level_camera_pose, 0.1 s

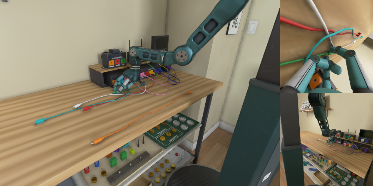R -119 362 804, -62 71 -34, -62 -71 -34, 29, tips 0 29 107, 17 10 153, -17 10 153. Base. Camera 370, 0 42 91, 100 -1 0
R470590451438571466438429466029t500500500i500500500m500500500 B500500500

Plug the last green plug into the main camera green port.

R470591451438571466438429466005i483490492m517490493
